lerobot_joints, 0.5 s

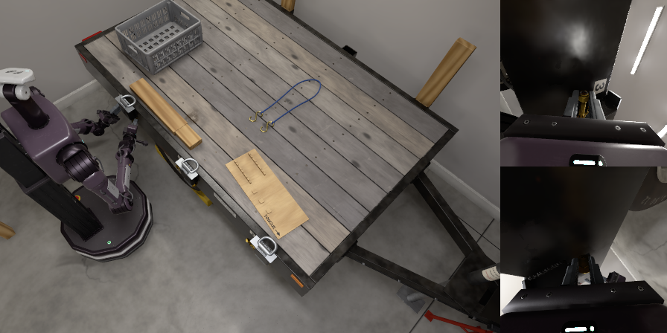R joints 4 17 -58 95 7 -11 121, 439 144 638, 64 71 -29, -41 0 -91, 18. L joints -13 13 9 60 -32 77 74, 437 309 633, 81 -18 56, -57 0 82, 18. Torso joints 552. Base. Camera 83 -1109 2246, 35 33 -88, 73 -68 4
{"right_j1.pos": 4.1, "right_j2.pos": 16.8, "right_j3.pos": -58.4, "right_j4.pos": 94.8, "right_j5.pos": 7.4, "right_j6.pos": -11.2, "right_j7.pos": 121.5, "right_grip.pos": 17, "left_j1.pos": -13.3, "left_j2.pos": 12.8, "left_j3.pos": 9.3, "left_j4.pos": 60.3, "left_j5.pos": -31.8, "left_j6.pos": 77.1, "left_j7.pos": 74.1, "left_grip.pos": 16, "t1.pos": 552.4, "forward.pos": 0.0, "left.pos": 0.0, "turn_left.pos": 0.0}

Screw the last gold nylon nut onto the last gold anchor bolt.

{"right_j1.pos": 4.0, "right_j2.pos": 16.9, "right_j3.pos": -58.5, "right_j4.pos": 94.6, "right_j5.pos": 7.7, "right_j6.pos": -10.5, "right_j7.pos": 121.1, "right_grip.pos": 0, "left_j1.pos": -13.8, "left_j2.pos": 12.3, "left_j3.pos": 10.1, "left_j4.pos": 61.1, "left_j5.pos": -32.2, "left_j6.pos": 76.2, "left_j7.pos": 74.6, "left_grip.pos": 26, "t1.pos": 552.5, "forward.pos": 0.0, "left.pos": 0.0, "turn_left.pos": 0.0}
